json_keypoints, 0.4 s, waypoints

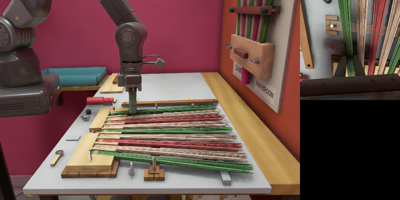R 454 -229 56, -3 0 -100, -1 -100 0, 18. Base. Camera 406 -969 349, 13 93 -34, 99 -15 -4
{"arm": {"points": [458.0, -229.4, 176.0, 454.1, -210.2, 56.1, 453.8, -247.8, 56.0]}, "base": [0.0, 0.0, 0.000]}

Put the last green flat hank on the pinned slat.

{"arm": {"points": [457.5, -228.8, 174.5, 453.8, -204.6, 54.6, 453.4, -252.2, 54.5]}, "base": [0.0, -0.1, 0.000]}
